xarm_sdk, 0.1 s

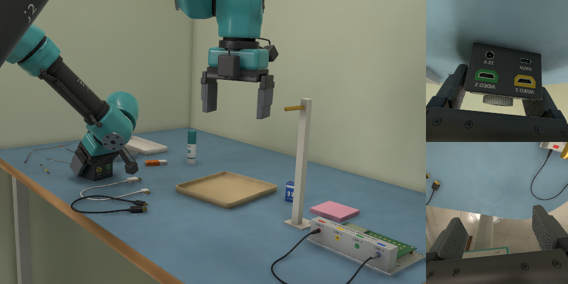R 633 -250 1043, 0 0 -100, 0 -100 0, 94. L 785 225 828, 11 60 -79, -98 18 0, 78. Camera -148 -613 1173, 87 45 -22, 47 -88 4
right.set_servo_cartesian([632.5, -249.6, 1043.2, -180.0, 0.0, 0.0])
right.set_gripper_position(850)
left.set_servo_cartesian([784.6, 224.7, 827.6, -179.9, 37.5, -100.0])
left.set_gripper_position(703)

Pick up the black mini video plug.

right.set_servo_cartesian([633.1, -246.8, 1041.2, -180.0, 0.0, -0.7])
left.set_servo_cartesian([784.3, 224.4, 827.6, -180.0, 33.1, -100.1])
